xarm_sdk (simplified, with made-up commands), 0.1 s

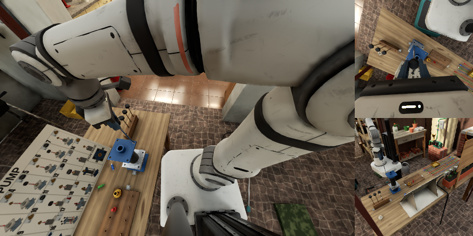R 192 341 446, 1 0 -100, -92 -39 0, 25. Base. Camera -9 146 788, 52 -3 -85, -5 -100 0
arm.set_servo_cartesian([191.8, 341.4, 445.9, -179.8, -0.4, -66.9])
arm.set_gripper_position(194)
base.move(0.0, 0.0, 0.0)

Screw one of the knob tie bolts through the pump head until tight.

arm.set_servo_cartesian([191.7, 341.4, 438.7, -179.7, -0.4, -66.9])
arm.set_gripper_position(0)
